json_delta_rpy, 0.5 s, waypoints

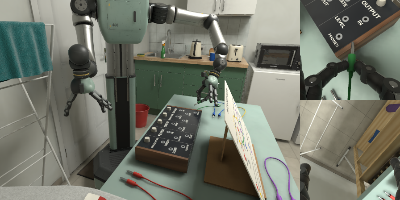R 571 -233 952, 0 -1 -100, 0 100 -1, 126, tips 0 -76 145, 23 103 129, 0 74 147, -23 103 129. L 483 382 910, 25 -56 -79, -96 -25 -12, 6, tips 0 15 145, 23 -86 142, 0 -9 146, -23 -88 140. Base. Camera 1321 -180 1281, -89 27 -36, 29 96 1

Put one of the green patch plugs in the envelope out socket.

{"right": {"position": {"x": -0.3, "y": -0.4, "z": -0.8}, "rotation": {"roll": 0.0, "pitch": 0.0, "yaw": -0.1}, "thumb": {"thumb_x": 0.0, "thumb_y": 0.2, "thumb_z": 0.1}, "index": {"index_x": 0.0, "index_y": -0.5, "index_z": 0.3}, "ring": {"ring_x": 0.0, "ring_y": -0.5, "ring_z": 0.3}}, "left": {"position": {"x": 22.2, "y": -31.6, "z": 16.2}, "rotation": {"roll": 15.7, "pitch": -0.4, "yaw": -27.7}, "grip": 0.00, "thumb": {"thumb_x": 0.0, "thumb_y": -9.9, "thumb_z": -4.2}, "index": {"index_x": 0.0, "index_y": -3.0, "index_z": -2.0}, "middle": {"middle_x": 0.0, "middle_y": 15.8, "middle_z": -7.8}, "ring": {"ring_x": 0.0, "ring_y": 0.0, "ring_z": 0.1}}}
